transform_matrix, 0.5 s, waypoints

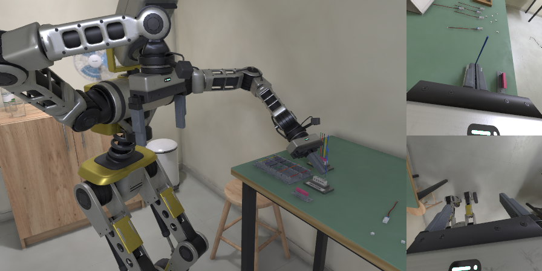R 387 -259 314, 0 0 -100, 0 -100 0, 110. L 593 244 63, 75 -32 -58, -39 -92 0, 1. Base. Camera 820 -722 534, -54 76 -35, 82 57 -3
right matrix: 1.000 -0.002 0.000 0.387 -0.002 -1.000 0.000 -0.259 0.000 0.000 -1.000 0.314; gripper: 0.110
left matrix: 0.535 -0.393 0.748 0.593 -0.230 -0.920 -0.319 0.244 0.813 -0.001 -0.582 0.063; gripper: 0.001
base: 0.000 0.000 0.000

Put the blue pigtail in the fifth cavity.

left matrix: 0.535 -0.393 0.748 0.593 -0.230 -0.920 -0.319 0.244 0.813 -0.002 -0.582 0.047; gripper: 0.000
